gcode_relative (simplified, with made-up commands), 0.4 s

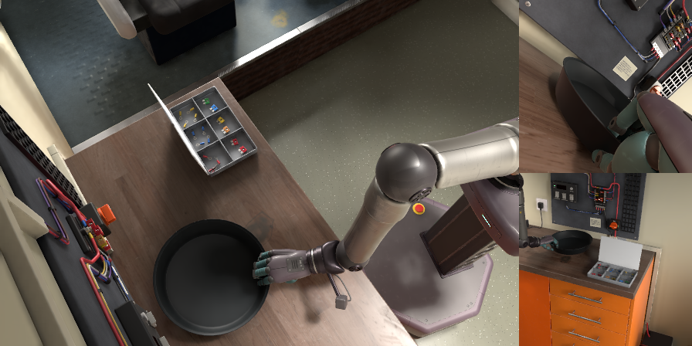R 648 10 20, 54 -17 -83, 82 -11 56, 0, tips 16 36 123, 20 49 125, 4 49 123, -11 49 118, -27 51 108. Camera 729 259 1247, -13 -39 -91, -94 33 -1

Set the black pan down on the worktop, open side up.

M100 (thumb) -1.1 0.5 0.8
M100 (index) -0.1 -1.2 -0.2
M100 (ring) -0.2 0.9 0.8
